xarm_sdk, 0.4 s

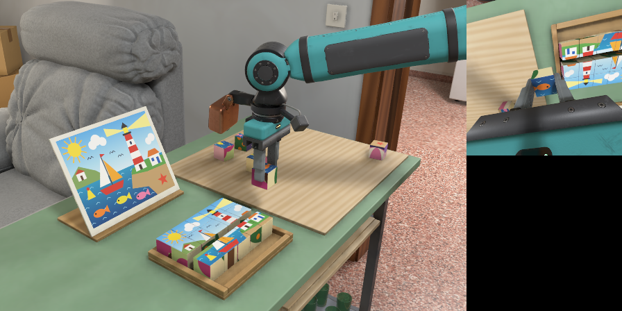R 625 247 118, 0 -1 -100, -5 100 -1, 39. Camera 114 1014 577, 56 -72 -42, -79 -62 1
arm.set_servo_cartesian([625.1, 246.5, 118.3, -179.5, 0.1, -176.9])
arm.set_gripper_position(301)

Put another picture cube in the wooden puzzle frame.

arm.set_servo_cartesian([573.8, 376.2, 117.4, -180.0, 0.1, -178.3])
arm.set_gripper_position(255)
